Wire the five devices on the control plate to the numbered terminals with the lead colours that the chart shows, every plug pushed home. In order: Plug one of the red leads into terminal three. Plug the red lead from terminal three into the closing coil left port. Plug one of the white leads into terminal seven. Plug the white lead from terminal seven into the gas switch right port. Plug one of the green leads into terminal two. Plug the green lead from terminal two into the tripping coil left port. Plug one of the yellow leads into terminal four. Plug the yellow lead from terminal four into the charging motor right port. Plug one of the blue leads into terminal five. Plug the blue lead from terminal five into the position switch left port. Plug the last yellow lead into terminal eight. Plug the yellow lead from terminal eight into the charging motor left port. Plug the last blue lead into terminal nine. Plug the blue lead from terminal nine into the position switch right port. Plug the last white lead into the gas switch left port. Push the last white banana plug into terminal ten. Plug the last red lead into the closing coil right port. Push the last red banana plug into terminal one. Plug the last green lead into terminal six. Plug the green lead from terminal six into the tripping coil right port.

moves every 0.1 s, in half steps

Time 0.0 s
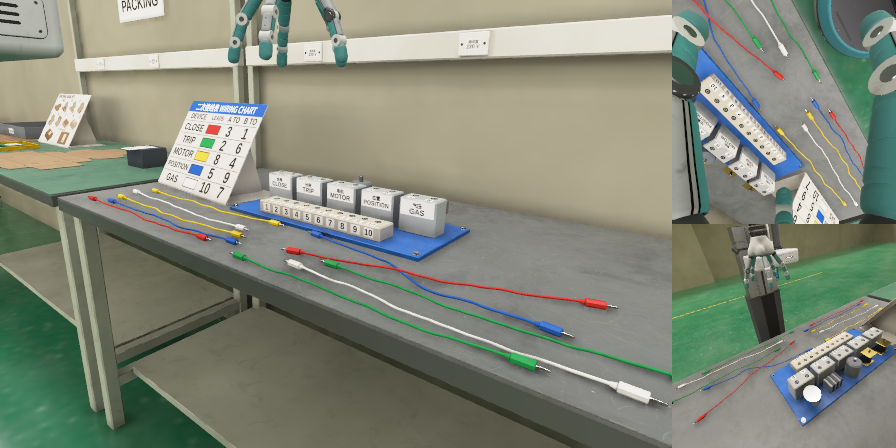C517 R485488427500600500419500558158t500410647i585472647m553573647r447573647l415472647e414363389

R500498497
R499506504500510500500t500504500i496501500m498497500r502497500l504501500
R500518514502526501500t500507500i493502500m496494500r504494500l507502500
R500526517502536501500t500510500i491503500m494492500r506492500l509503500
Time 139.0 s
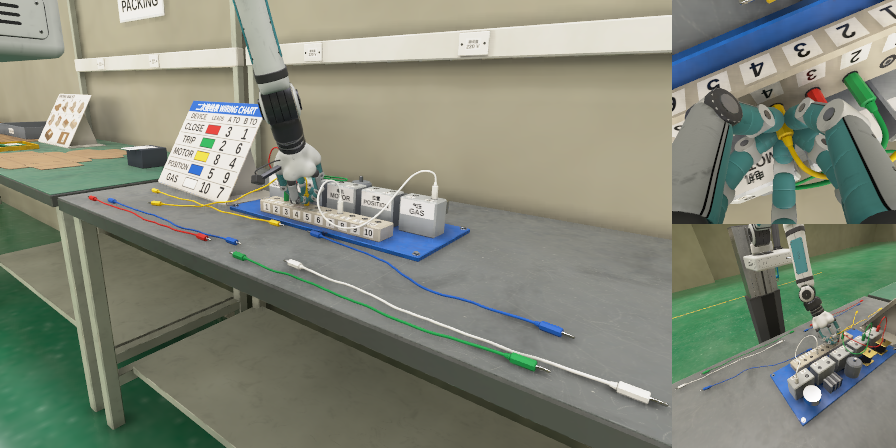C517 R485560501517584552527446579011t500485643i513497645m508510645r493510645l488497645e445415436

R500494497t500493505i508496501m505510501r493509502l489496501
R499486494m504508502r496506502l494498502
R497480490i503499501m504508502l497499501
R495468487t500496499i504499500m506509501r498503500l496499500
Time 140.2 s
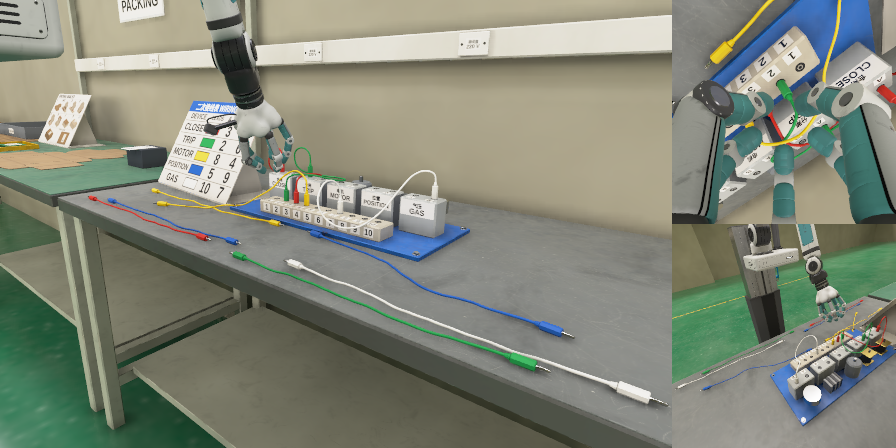C517 R461539500517589543561456566039t500473646i526492646m517523647r484522647l474492647e426392434

R409490531480528510500
R409494531480526508500
R415498530483526507500
R416502528490528510500
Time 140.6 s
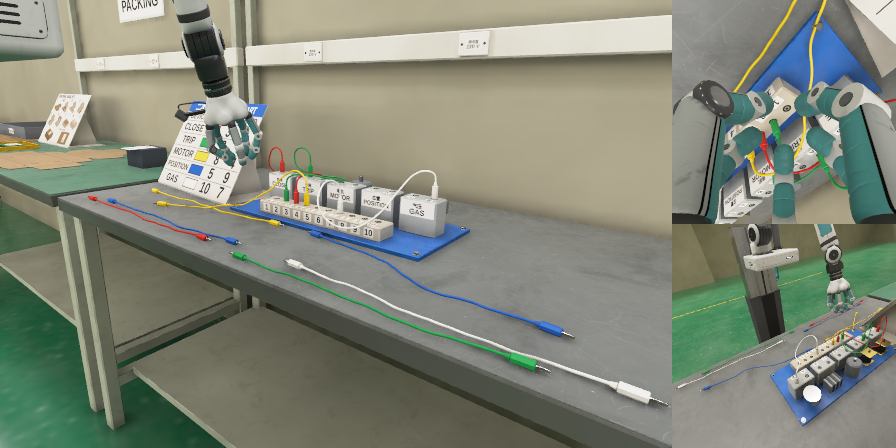C517 R442538507519595526576469558038t500473646i526492646m516522647r484522647l474492647e412391440

R414504532501530516500
R411506535503532517500
R411508535500534517500
R410512536496534517500
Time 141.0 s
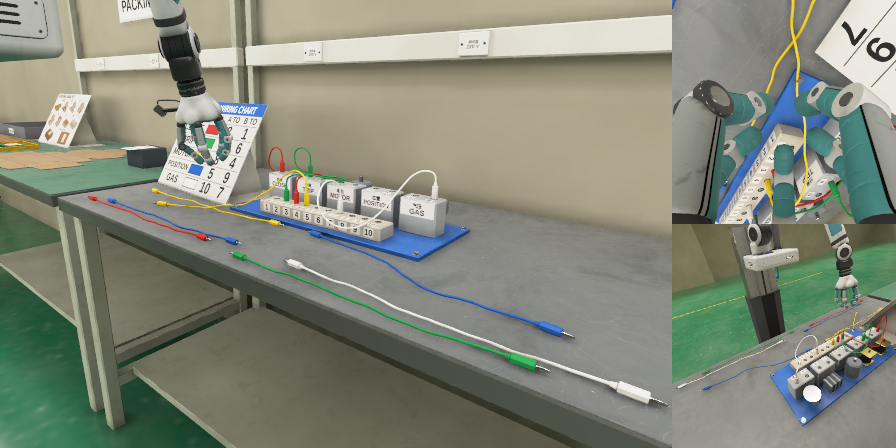C517 R423540514513597521590479537038t500473646i526492646m516522647r484522647l474492647e403394445

R413514536494534515500
R418518535494532515500
R422520533494532515500
R425524533493532517500
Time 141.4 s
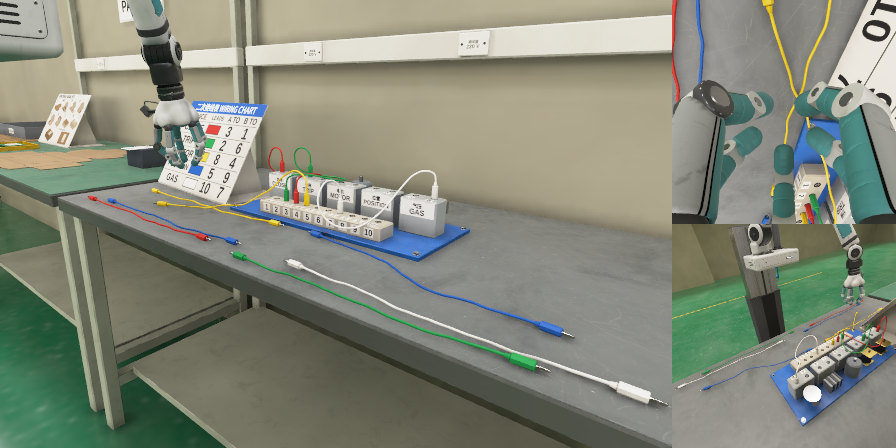C517 R405544522507599514599491514038t500473646i526492646m516522647r484522647l474492647e395401451

R428528532493534517500
R437536529491534516500
R443542525490532517500
R457546519491530516500
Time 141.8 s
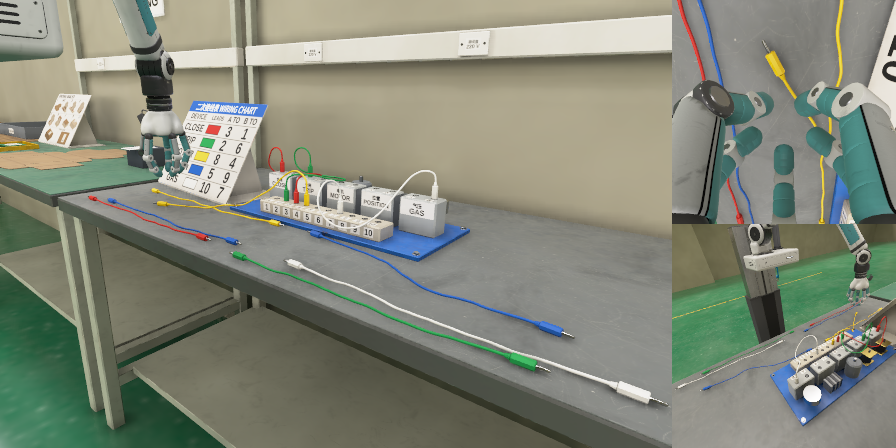C517 R390552529498600506599503489038t500473646i526492646m516522647r484522647l474492647e390413457

R473546510491526513500
R488532503493518510500
hold
hold
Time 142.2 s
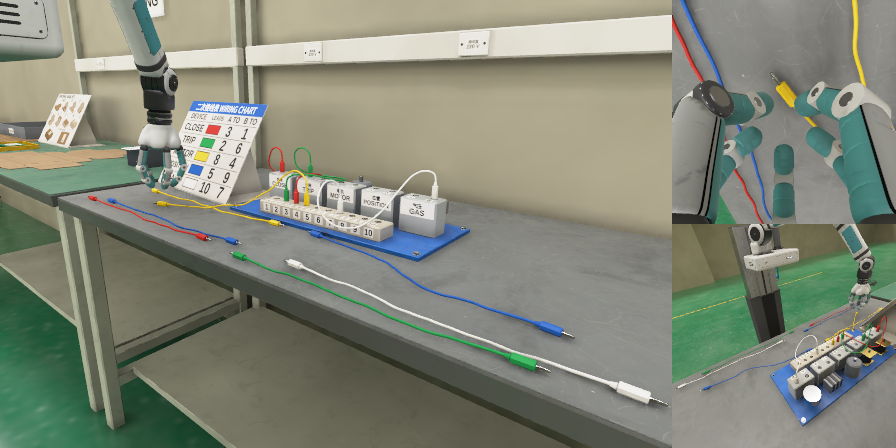C517 R386559531491600501597509475038t500473646i526492646m516522647r484522647l474492647e390421461

hold
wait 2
R501498498
R503498500
hold
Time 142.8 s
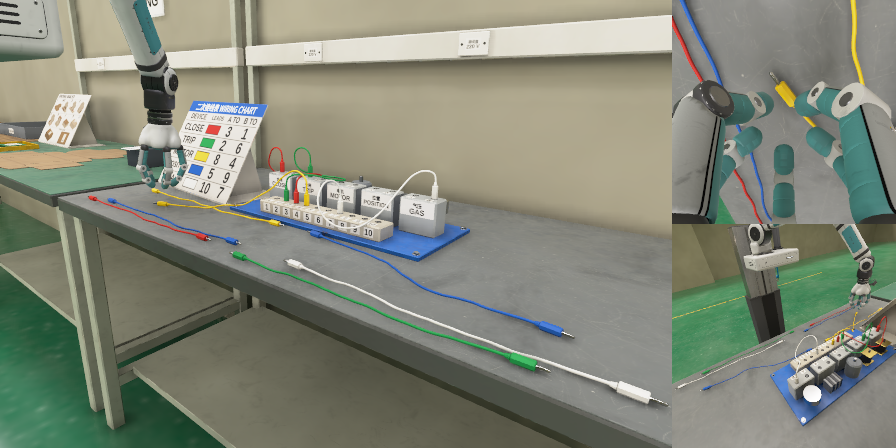C517 R386559531491600501597509476038t500473646i526492646m516522647r484522647l474492647e390421461

hold
hold
R501528498501498498500
R503556502503496500500
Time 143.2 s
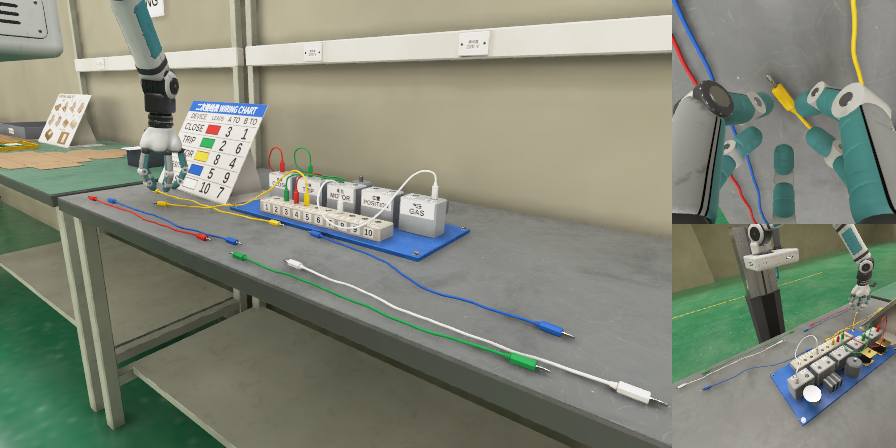C517 R386563531492600502597508477038t500473646i526492646m516522647r484522647l474492647e390423461

R502562501
R502544501
R500528497
R500516497t500501500i499500500m499498500r501498500l502500500
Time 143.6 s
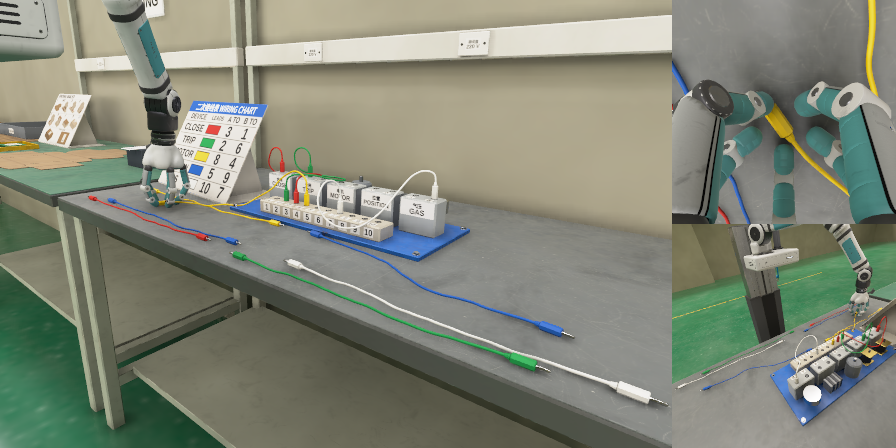C517 R386572532491600502597509477039t500473646i526492646m516522647r484522647l474492647e390432463

R501508496t500500501i496501500m497496500r503496500l505501500
R501508496t500500501m497496500r503496500
Rt500501500i496501500m497496500r503495500l505502500
R501510496t500500499i496501500m497496500r504495500l505502500
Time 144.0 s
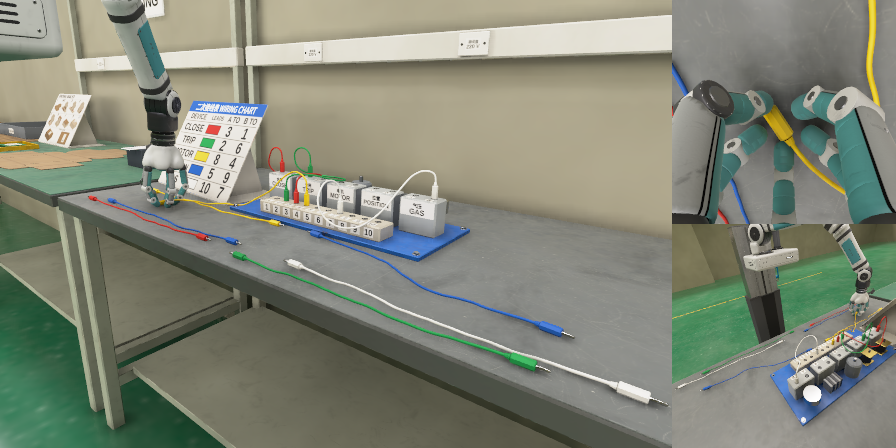C517 R386572532491600503597509477033t500472647i522493646m513518647r486518647l479493647e390433463

Ri496501500m497496500r504495500l505502500
R501508496t500501500i496502500m497495500r504495500l506502500
R500506497t500501500i495502500m497495500r504495500l506502500
Rt500501500i495502500m497495500r505495499l506502500
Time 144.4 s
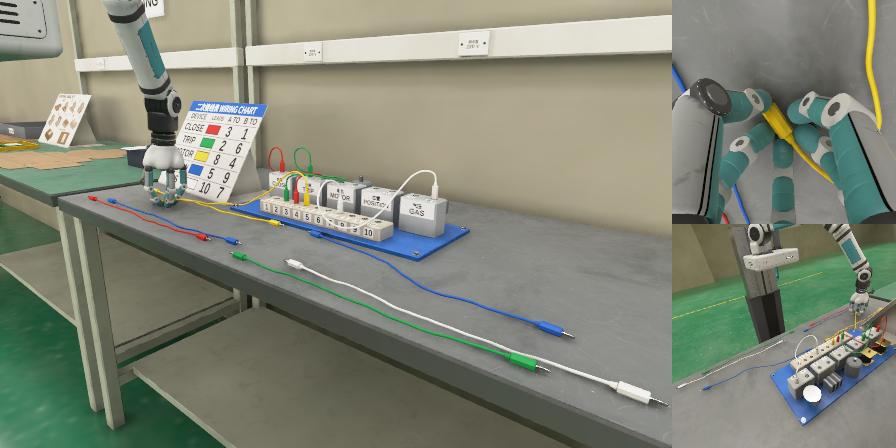C517 R387572532492600502597509477028t500470647i517495647m510513647r488515648l486495647e390433463

R498506496i495501500m496495500r505494499l506502500
R498504496i495501500m496495500r505494499l502501500
R501502496i495502500m499499499r501499499l501500499
R499500494i495502500
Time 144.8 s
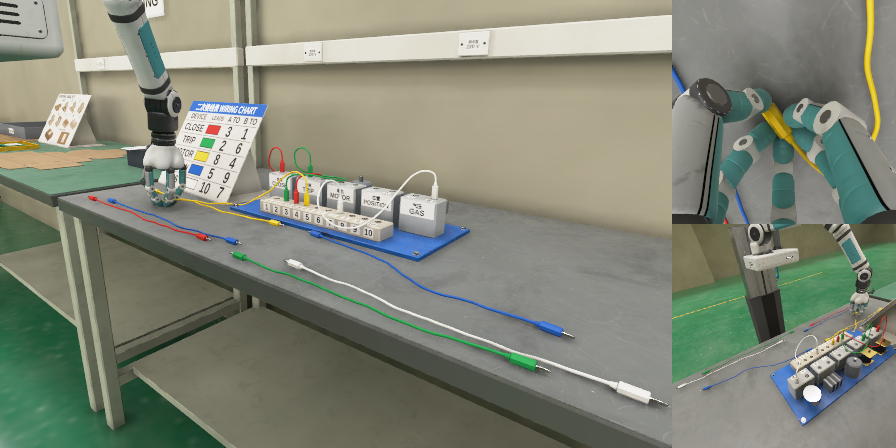C517 R387572532492600502597509477023t500470647i512496647m508512648r491512648l486496648e391433463

R498496496t500502499i498501499m497496498r503497498l505501498
R498488496t500511495i486504490m489485490r511486491l518505490
R501474496t500520490i474508480m482475480r518476481l529509480
R501460496t500526486i467510472m478470470r522471472l536512470
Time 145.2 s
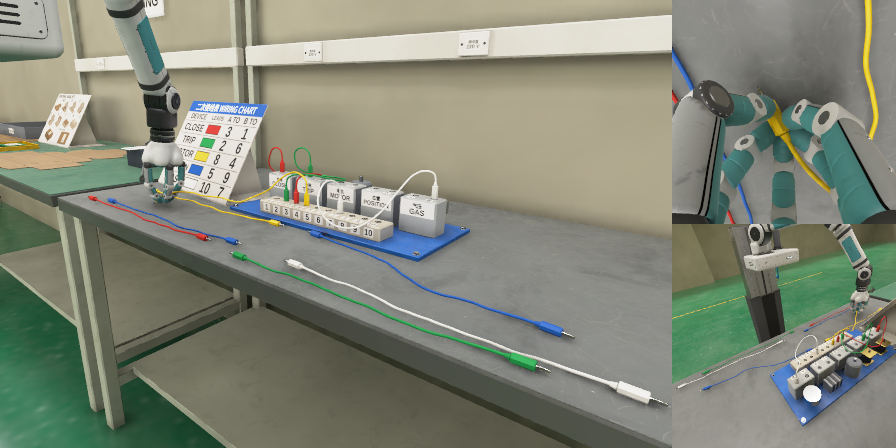C517 R386569532492600502597509477013t500475645i511496646m505507646r495507645l489496647e390430463

R501448498m480473472r519474474
R500446497m481474473
R500464497
R501486496
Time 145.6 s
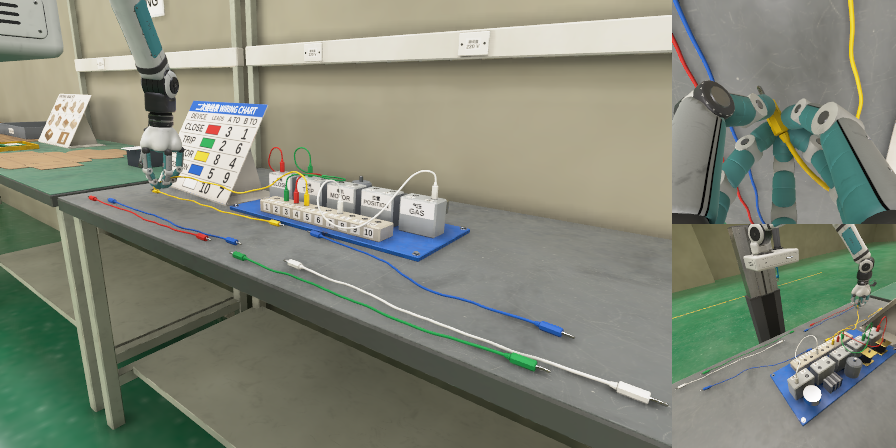C517 R386560532492600503597509477012t500475645i510495646m505506645r495507644l489496647e390422461

hold
R501498498
hold
R502494497
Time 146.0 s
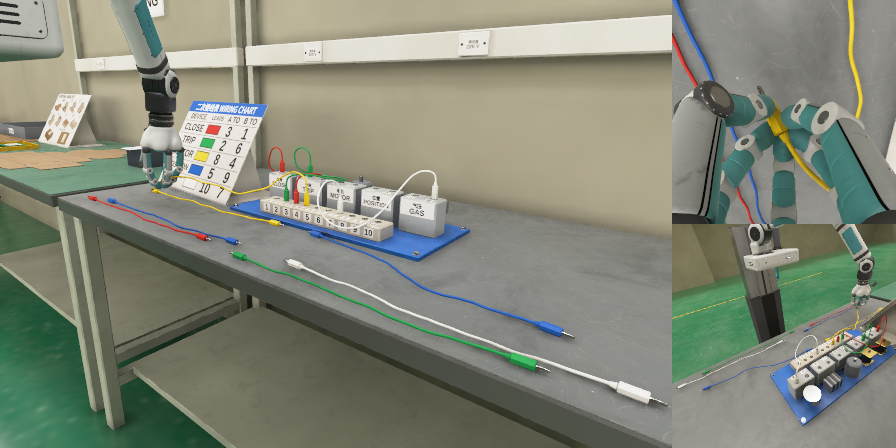C517 R387560532492600502597509477012t500475645i510495646m505506645r495507644l489496647e390422461

R509474494501498496500
R520452492500496493500
R541440487499496487500
R564440482498494482500
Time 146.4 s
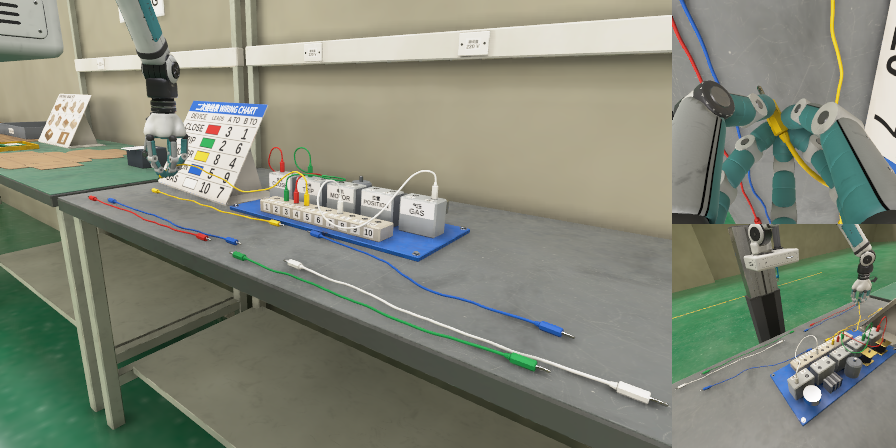C517 R393551530499600502598502480012t500475645i510495646m505506645r495507644l489496647e391415459

R582444478497494480500
R592448475496496478500
R597456474495496477500
R597462474495498477500
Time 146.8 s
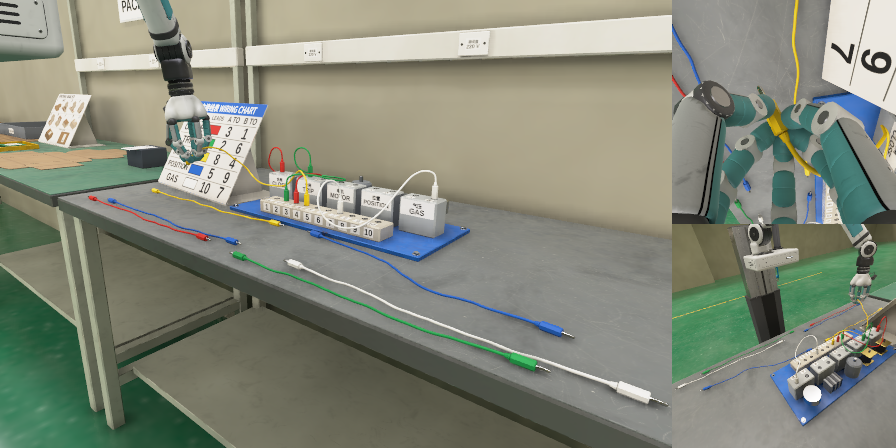C517 R414541525514599500598486484012t500475645i510495646m505506645r495507644l489496647e396406454

R600466473496498475500
R603468473494498474500
R603472476494498474500
R603476476494498474500
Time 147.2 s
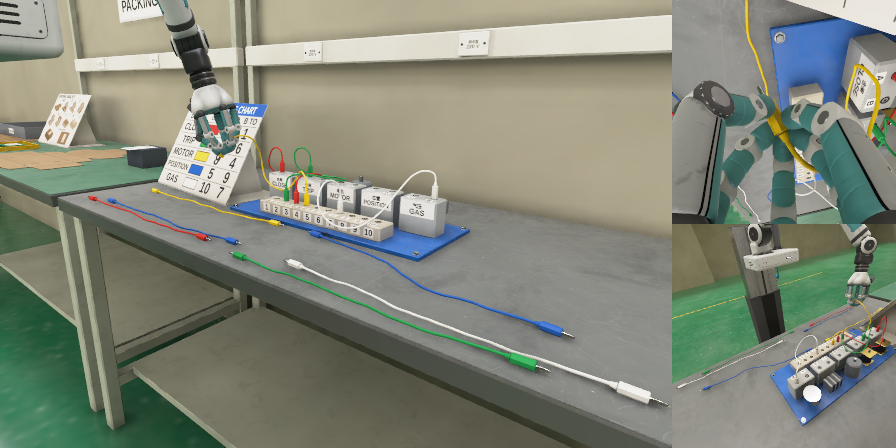C517 R436534520532595496594468486012t500475645i510495646m505506645r495507644l489496647e402403451

R605476474494500474500
R603478476496500475500
R603480476497498473500
R606484475495498472500
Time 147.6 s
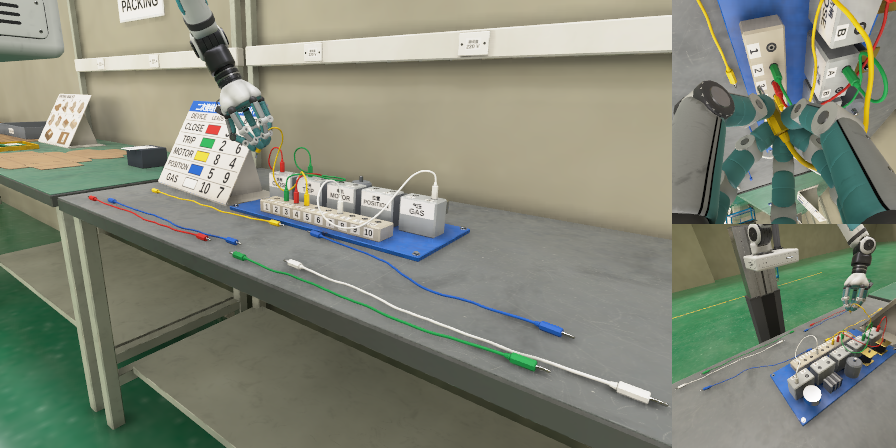C517 R459530515549587494586451488012t500475645i510495646m505506645r495507644l489496647e408402450

R605486477495498472500
R607488478496500475500
R607492478496500475500
R608494479497498473500
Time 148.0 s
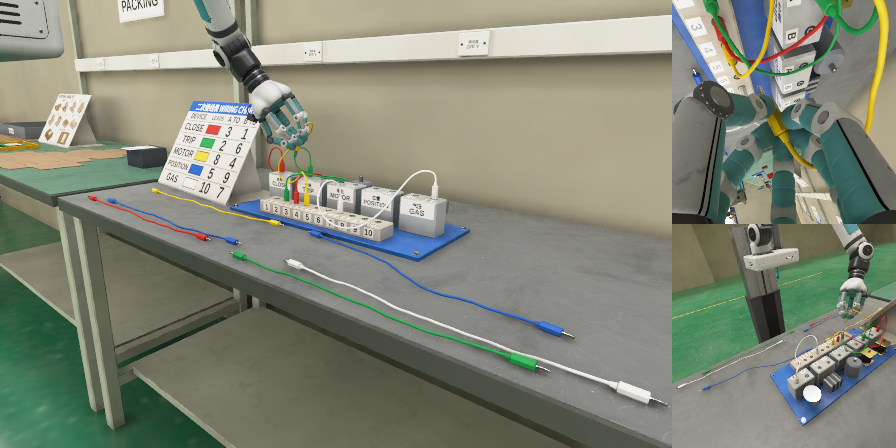C517 R482528511564576491576435491012t500475645i510495646m505506645r495507644l489496647e416406449

R607498481497498473500
R606504482499498474500
R600514488499498474500
R589526492499496477500
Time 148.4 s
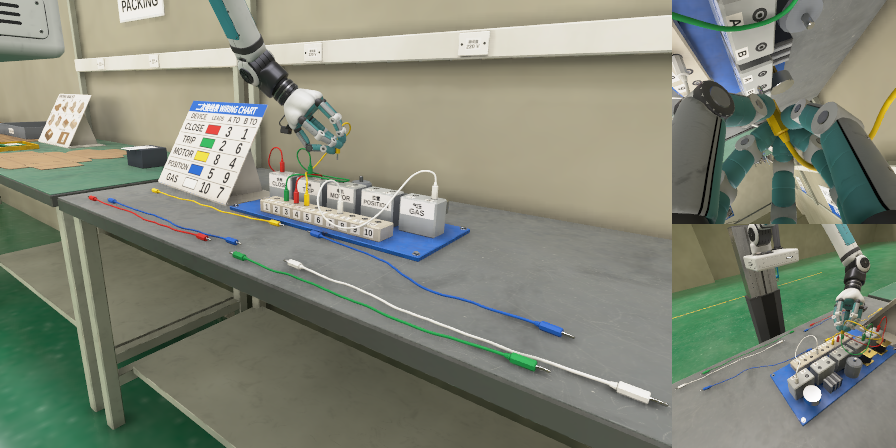C517 R505529508577563491563423493012t500475645i510495646m505506645r495506644l489496647e424414450

R564540497497496483500
R540548499498496489500
R520546500
R508538499498498499500
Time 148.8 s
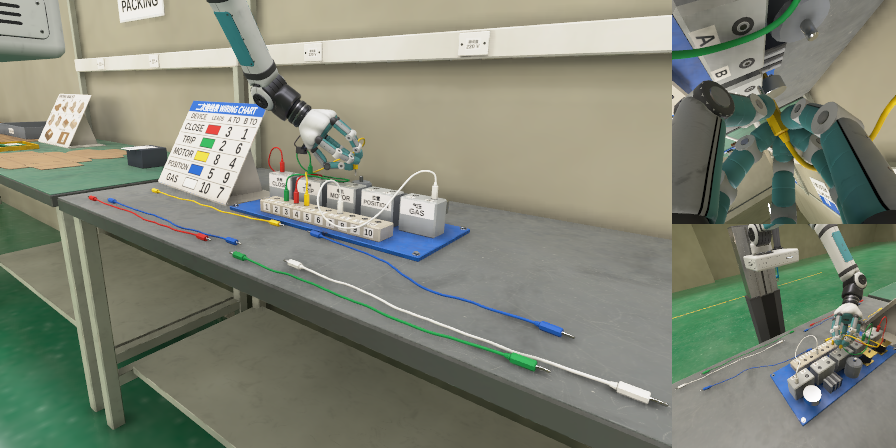C517 R513539508581558491558419495012t500475645i510495646m506506645r495506644l489496647e429426452

R501520498
hold
R500498497
hold
hold
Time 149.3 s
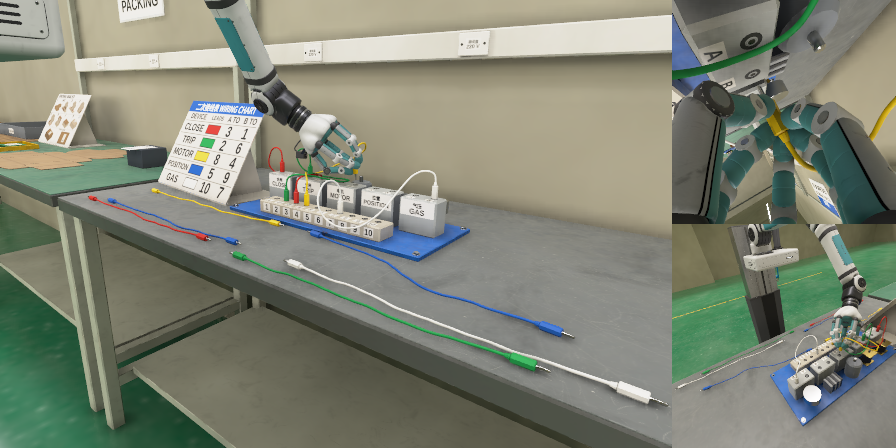C517 R513540508581558491558419496012t500475645i510495646m505506645r495507644l489496647e429429452

hold
hold
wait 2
R500506497501500498500
R500512497501502496500
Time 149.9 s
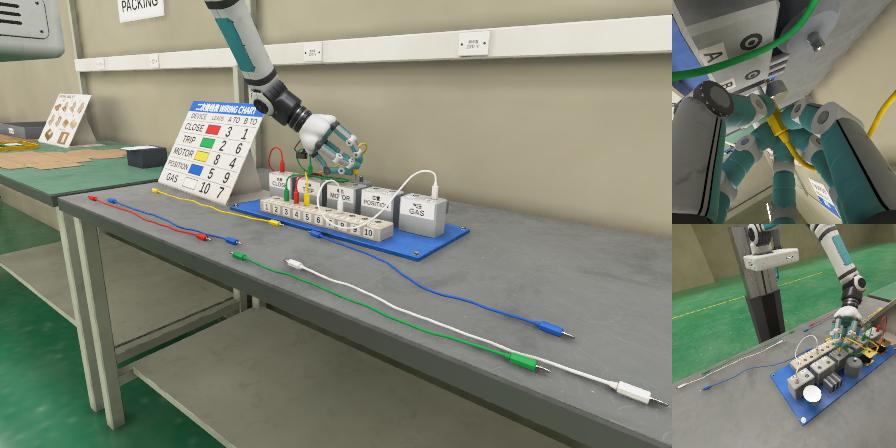C517 R513541508581558491558418496012t500475645i510495646m505506645r495507644l489496647e429430452

R500514497
R500512497
R501510496
R501510496
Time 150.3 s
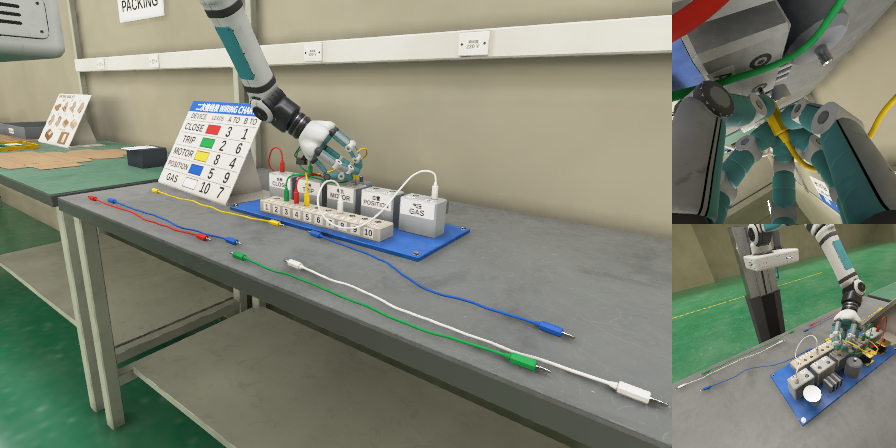C517 R513544508582557491556418495012t500475645i510495646m505506645r495507644l489496647e429433453

hold
hold
hold
R501508496500500503500
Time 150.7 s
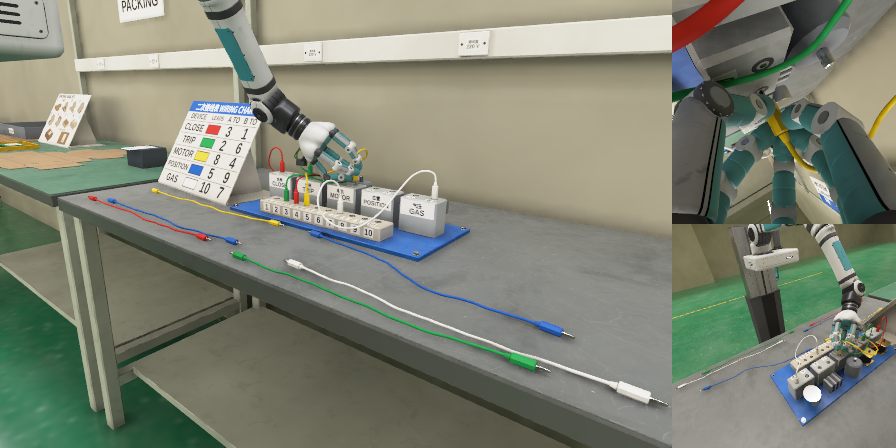C517 R513544508582557491556418495012t500475645i510495646m505506645r495507644l489496647e429434453

R499510494501500508500
R499510494504500522500
R501504496503500534500
R498502496504500540500
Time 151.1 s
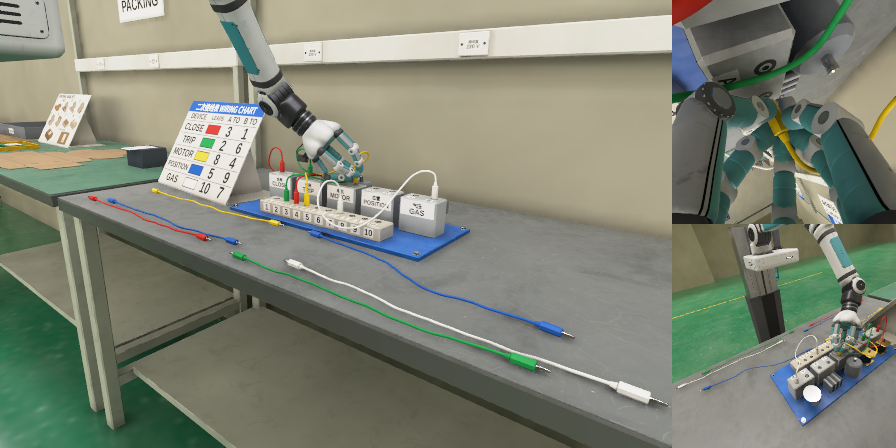C517 R513546508573567492567426494008t500480643i510495646m505506645r495507644l489497647e432430451

R501502496505500541500
R501502496504500542500
R501506496505498538500t500512493
R498512496503498520500
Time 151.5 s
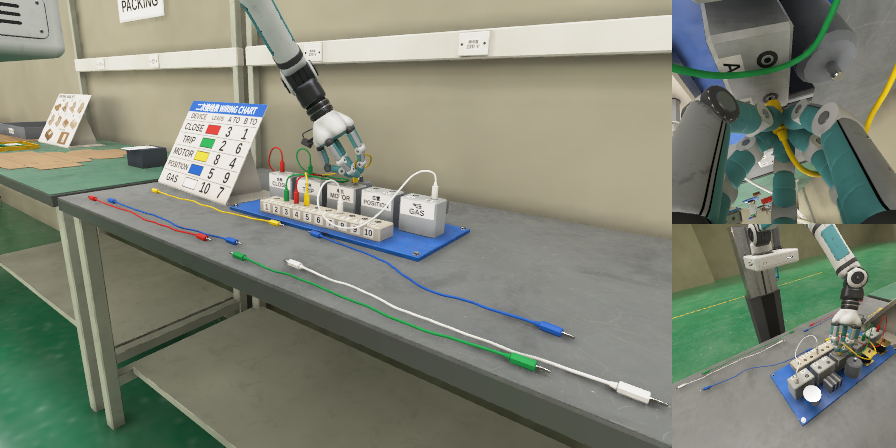C517 R514546508552585494585448492005t500484641i511496646m505506645r495507644l489497647e437426447

R493520495500500500500
R493526495497500493500i468511473m480475474
R496530495498500496500t500512493l535509471
R496530495
